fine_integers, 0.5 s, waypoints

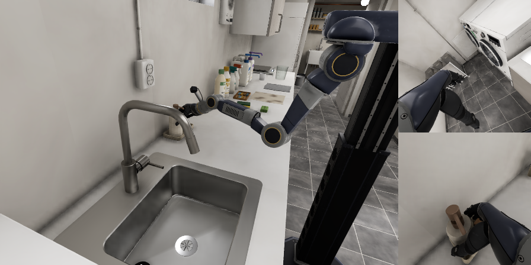R -12 -820 267, 39 -63 -67, -85 -53 0, 87, tips 15 -4 124, 21 98 126, 4 99 125, -12 99 122, -28 99 105. L 457 -2 572, 0 0 -100, -100 0 0, 96, tips 15 12 123, 21 -106 124, 4 -106 125, -13 -107 122, -28 -104 102. Camera 874 -354 705, -83 -32 -46, -38 92 4
-1201,-81984,26696,22423,-12375,9907,8748,1528,-392,12433,2101,9842,12558,405,9871,12524,-1242,9910,12162,-2821,9922,10507,45698,-192,57226,22227,-22184,-52,9600,1507,1198,12309,2108,-10567,12423,400,-10621,12529,-1252,-10687,12155,-2813,-10439,10221

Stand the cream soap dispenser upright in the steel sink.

-984,-82362,26270,22392,-12388,9907,8784,1518,-445,12415,2099,9861,12551,402,9867,12526,-1245,9927,12169,-2816,9924,10548,45709,-163,57187,22228,-22181,-31,9600,1507,1198,12309,2108,-10567,12423,400,-10621,12529,-1252,-10687,12155,-2813,-10439,10221
